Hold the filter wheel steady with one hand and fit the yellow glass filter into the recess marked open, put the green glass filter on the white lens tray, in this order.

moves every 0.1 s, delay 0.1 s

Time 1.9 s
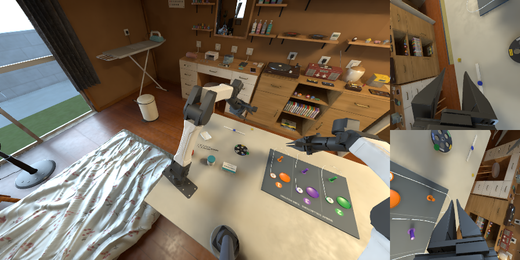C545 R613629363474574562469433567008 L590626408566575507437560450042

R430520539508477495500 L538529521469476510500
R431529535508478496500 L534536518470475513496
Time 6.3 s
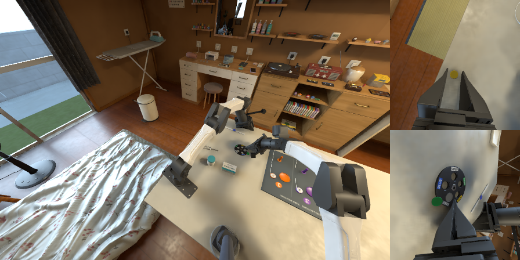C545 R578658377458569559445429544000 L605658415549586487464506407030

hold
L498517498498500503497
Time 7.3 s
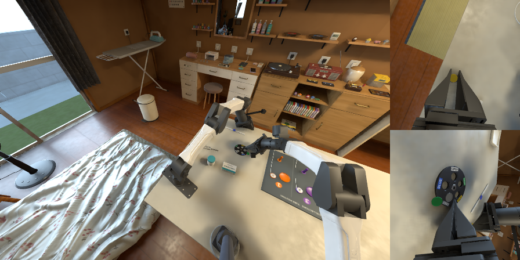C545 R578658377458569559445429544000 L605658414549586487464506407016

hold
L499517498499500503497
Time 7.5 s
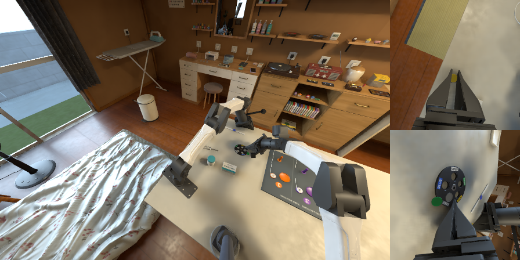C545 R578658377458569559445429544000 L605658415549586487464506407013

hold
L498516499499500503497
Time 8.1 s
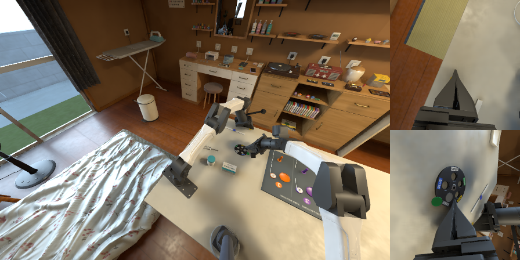C545 R578658377458569559445429544000 L605658414549586486464506407000

L498517499499500503532
hold
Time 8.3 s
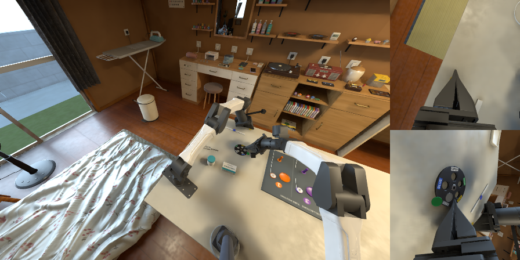C545 R578658377458569559445429544000 L605658415549586487464506407002

hold
hold
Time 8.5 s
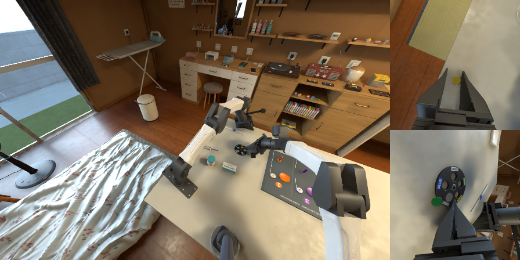C545 R578658377458569559445429544000 L606658416550586488465507407032

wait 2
L497515494498501504500
L497504495500500502500
L497493496502500500500
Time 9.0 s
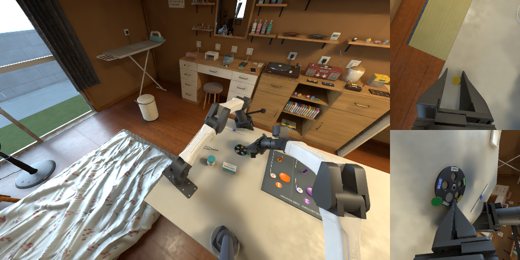C545 R578658377458569559445429544000 L606658416550586488465508407032

L497487496503500499500
L498484496502500499500
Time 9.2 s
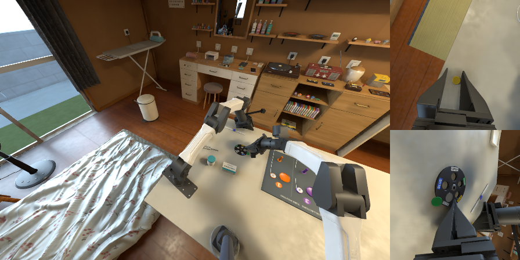C545 R578658377458569559445429544000 L605658415550586489465508407032

L500481499
L502481501
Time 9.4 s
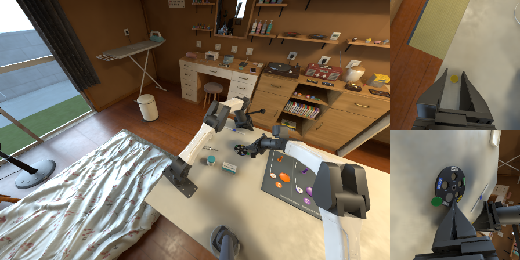C545 R578658377458569559445429544000 L605656415551586489465509407032

L502485500503500499500
hold
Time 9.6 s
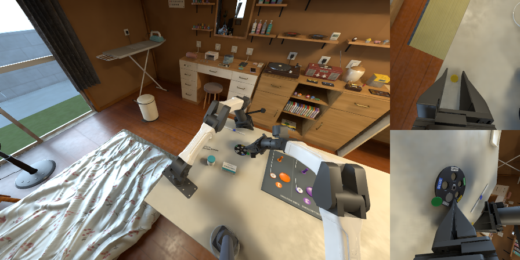C545 R578658377458569559445429544000 L605656415550586489465509407032

hold
hold
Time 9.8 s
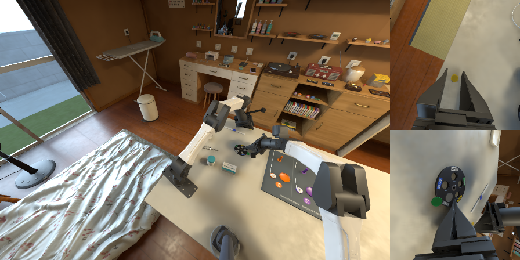C545 R578658377458569559445429544000 L605655415551586490465510407032

L500493501500500500500
L498494502499500501500
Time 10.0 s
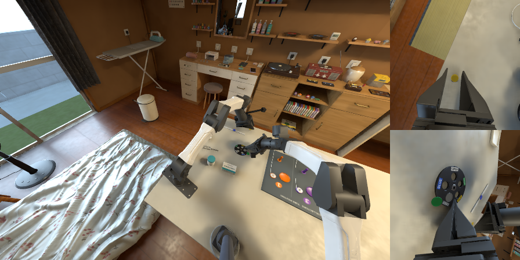C545 R578658377458569559445429544000 L604655415551586490465509407032

L497490503499500500500
L496490504501500498500
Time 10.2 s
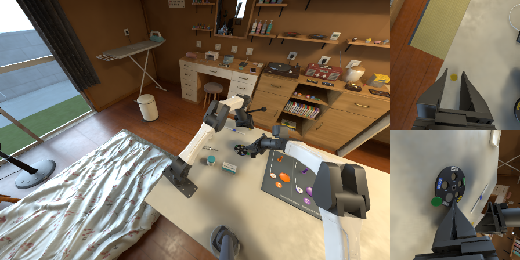C545 R578658377458569559445429544000 L604652416551586490465509407032

L494496503
L493498502501500499500
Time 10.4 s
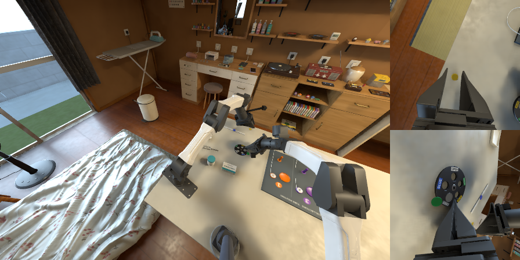C545 R578658377458569559445429544000 L604652416551585490465509407032

L495494501
hold
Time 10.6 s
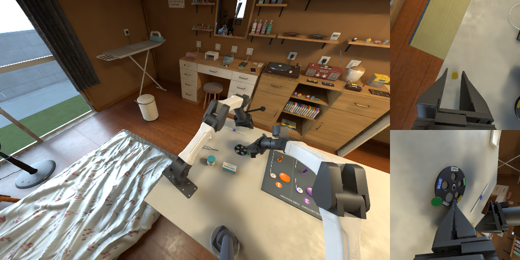C545 R578658377458569559445429544000 L602654416550586489465508407032

hold
hold
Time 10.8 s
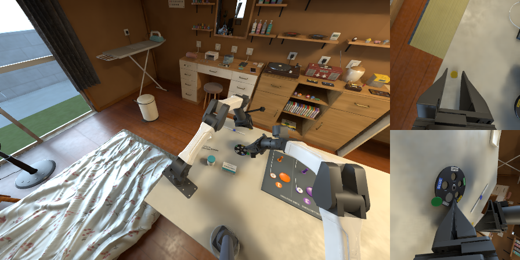C545 R578658377458569559445429544000 L602653416550586489465509407032

hold
L498496501501500499500
L496503501500500501500
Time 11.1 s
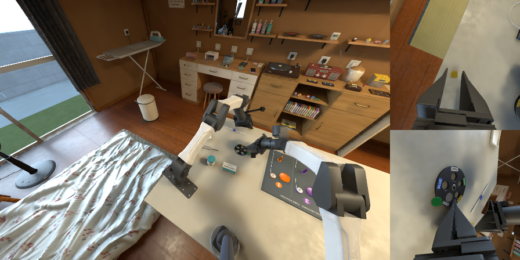C545 R578658377458569559445429544000 L602653416550586489466509407032

L495507501499500501500
L496509501499500502500
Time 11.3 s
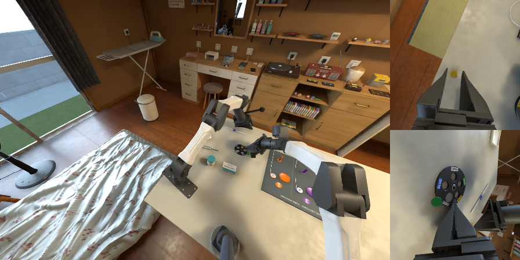C545 R578658377458569559445429544000 L602655415550586489465508406032

L495514500498499502500
L495519499497499503500
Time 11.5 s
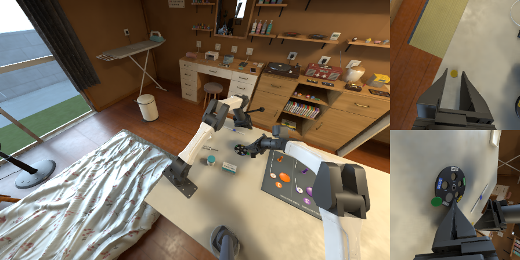C545 R578658377458569559445429544000 L602655416550586489466508406032

L495524498496499504500
L495524498496500504500
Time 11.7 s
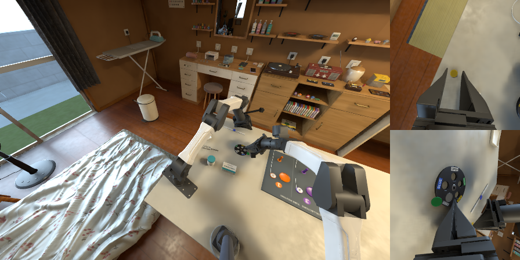C545 R578658377458569559445429544000 L601656415549586488466507406032

L495520499
hold
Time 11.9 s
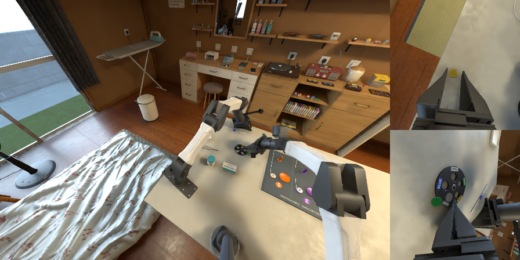C545 R578658377458569559445429544000 L601658415549586487466505406032

hold
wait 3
L496515500498499503497
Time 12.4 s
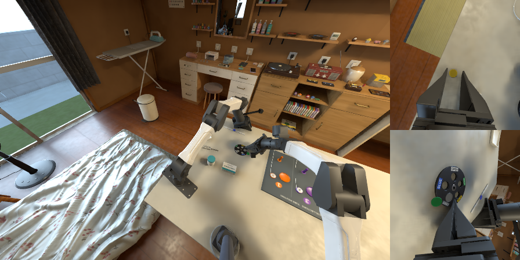C545 R578658377458569559445429544000 L601658415549586486465505406032

hold
L496516500499500503497
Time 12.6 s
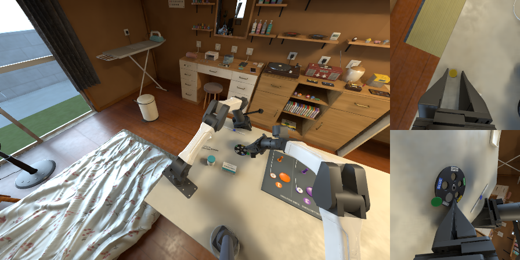C545 R578658377458569559445429544000 L601658415549586486466505406029

hold
L496515500499500503497
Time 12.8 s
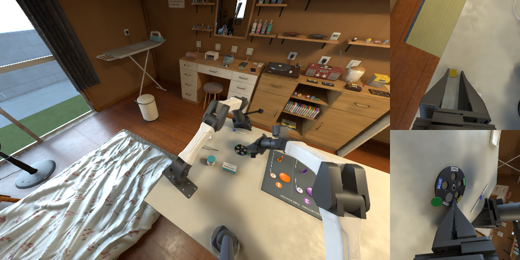C545 R578658377458569559445429544000 L601658415549586487465505406026

hold
L496515500498499503497
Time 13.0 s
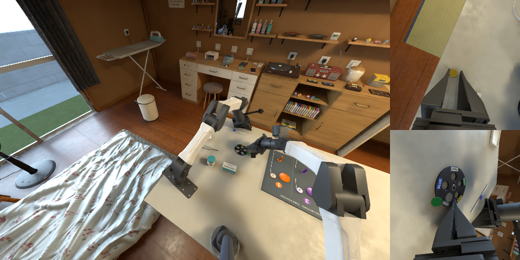C545 R578658377458569559445429544000 L601658415549586486465505406023

hold
L496515500499499503497
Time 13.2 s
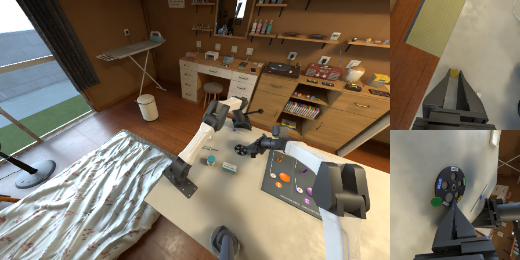C545 R578658377458569559445429544000 L601658415549586486465505406020

hold
L496515500498499503497
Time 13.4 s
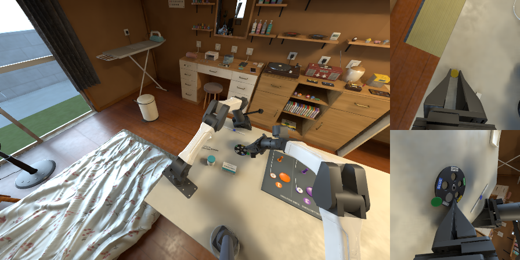C545 R578658377458569559445429544000 L601658415549586487465506406017

hold
L495515499
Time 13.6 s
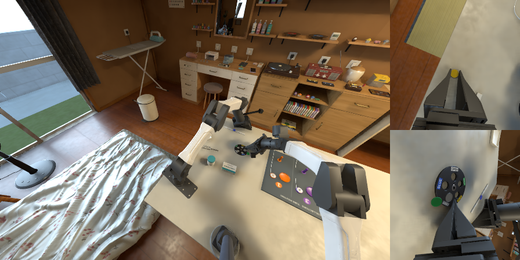C545 R578658377458569559445429544000 L601658415549586487465505406017

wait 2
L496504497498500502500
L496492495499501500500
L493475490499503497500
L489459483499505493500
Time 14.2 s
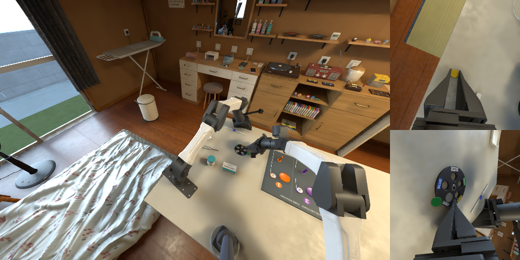C545 R578658377458569559445429544000 L601657414549586486464505407017

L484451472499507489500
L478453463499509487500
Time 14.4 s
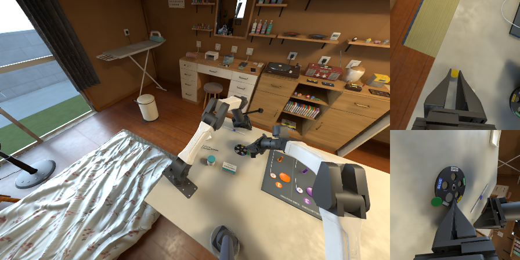C545 R578658377458569559445429544000 L599653411551584483462504408017

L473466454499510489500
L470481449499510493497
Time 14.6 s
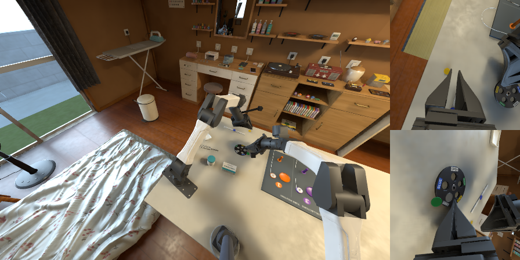C545 R578658377458569559445429544000 L594644403557579479456508410014

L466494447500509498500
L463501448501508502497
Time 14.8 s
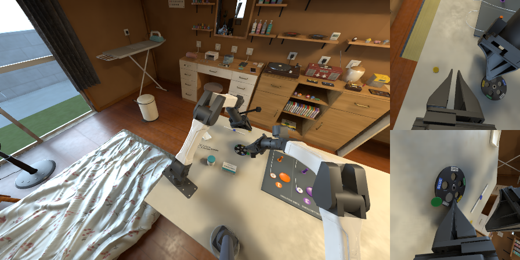C545 R578658377458569559445429544000 L589643394557578476452508413011

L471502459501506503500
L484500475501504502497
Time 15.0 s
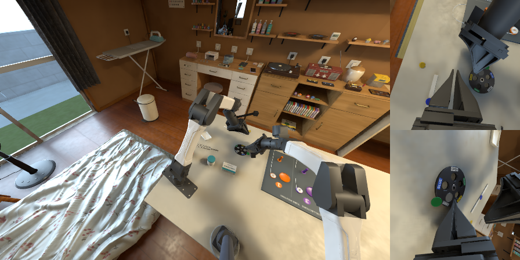C545 R578658377458569559445429544000 L584644388555579474449507414007

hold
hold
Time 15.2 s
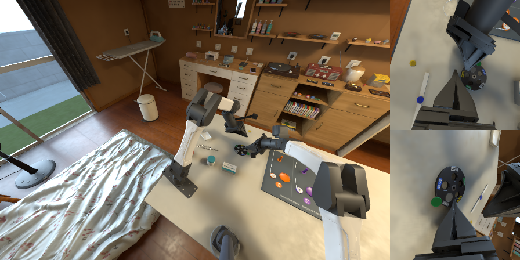C545 R578658377458569559445429544000 L582644384554580472448506415000

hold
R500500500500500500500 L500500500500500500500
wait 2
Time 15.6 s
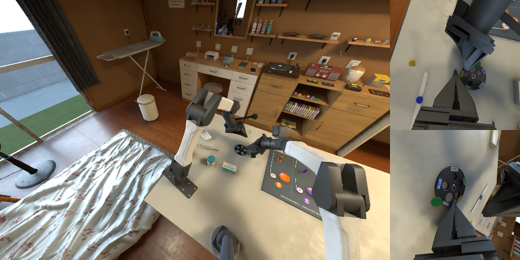C545 R578658377457569559445429543000 L582644384554580472448506415000

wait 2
R501508496497500499500 L506501508500499501508
R502514493496500498500 L512502518500498503514
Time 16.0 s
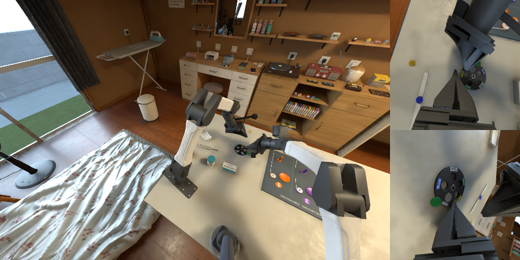C545 R578657377457568559445428543000 L582644384554580472448506415000

R501518492495500497500 L521505531500497504500
R502522490493501497500 L527509540500496505508
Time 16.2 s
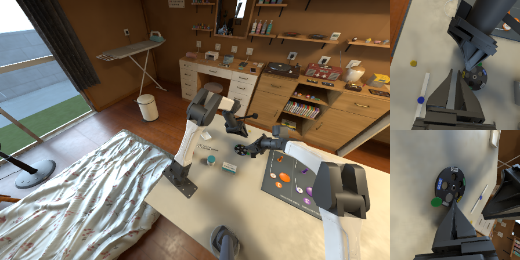C545 R578658377457569559445428543000 L583644386553580473448505414014

R504527488492501497500 L529513545500495506500
R505532485490501496500 L528517546501494507508
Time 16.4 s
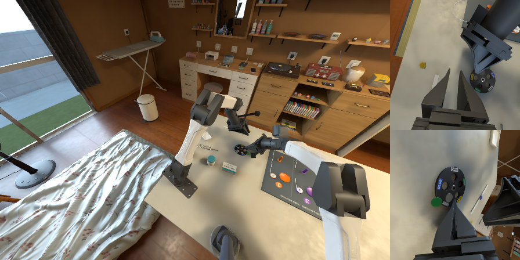C545 R578658377457569559445429543000 L589645395552582475451504413022

R504537483489501496500 L523520542501494507500
R506542481487502495500 L518522536501494506500
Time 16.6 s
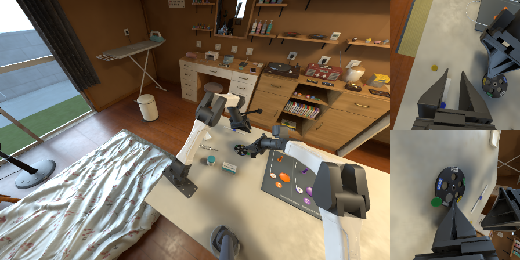C545 R578658377457569559445429543000 L594647403550584477453504412030

R505546478486502495500 L513522526501495505500
R507550476484502494500 L508520519
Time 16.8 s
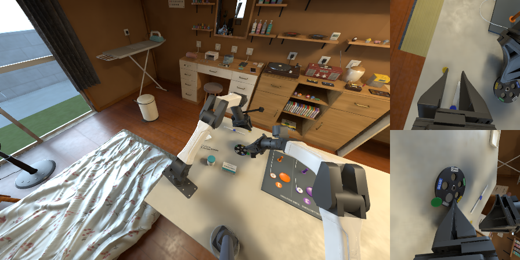C545 R578658377457569558445429543000 L597649407548585479455503411030

R507551475 L503515513
L501510507500498501503
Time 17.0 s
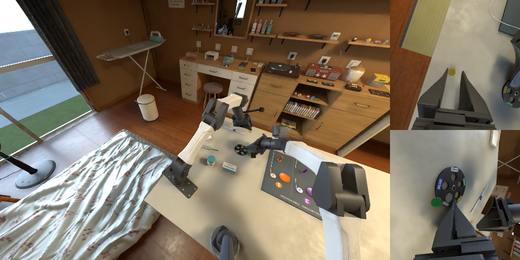C545 R578658377457569558445429543000 L598652410547586480457503410030

L500507504
L499507503
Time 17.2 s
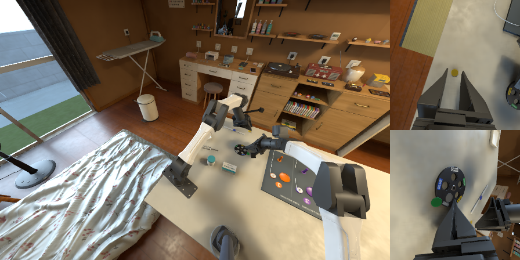C545 R578658377457569558445429543000 L599653411548586481457503410033

hold
hold
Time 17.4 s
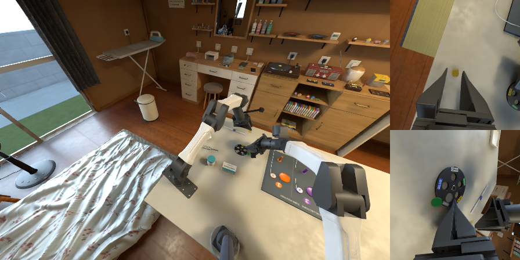C545 R578658377457569558445429544000 L599653412548586481458504410033

hold
L498507502
hold
L499509500499500502500
L499511497
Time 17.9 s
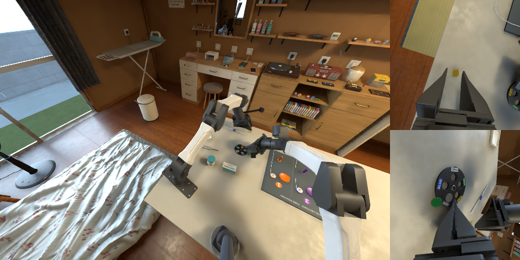C545 R578658377457569558445429544000 L599653412548586481457504410033

L499513497498500503500
L499514496
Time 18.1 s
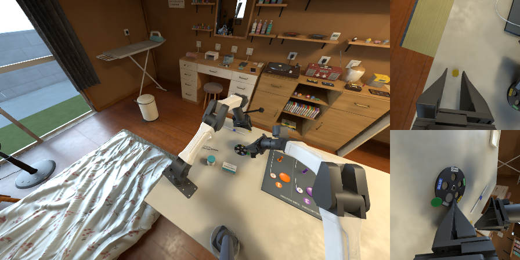C545 R578658377457569558445429544000 L599654411547586481457503410033

L499514495497500503500
L499515495
